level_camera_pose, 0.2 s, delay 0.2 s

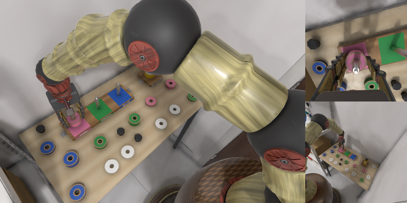R -235 729 387, 1 100 -1, 84 0 54, 54. Base. Camera 793, 10 82 56, 99 -12 0
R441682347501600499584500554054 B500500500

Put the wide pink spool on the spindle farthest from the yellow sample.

R442687347500600500584500554068
